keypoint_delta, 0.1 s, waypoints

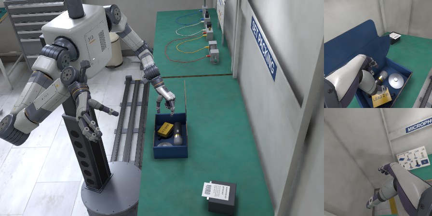R -230 685 796, 80 51 -33, -34 -8 -94, 96, tips 15 -12 123, 21 106 124, 4 106 125, -13 107 122, -28 104 102. L -61 1063 1298, -14 93 -33, -88 4 48, 41, tips 15 -9 124, 15 -85 126, 6 -44 74, -10 -40 66, -21 -39 59. Base. Camera 2064, -5 62 78, 100 7 0

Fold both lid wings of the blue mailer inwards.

R500498506500501499500500499 L501500504495500502503500498t500500500i500499500m500500499r500500500l500500500 B500500500
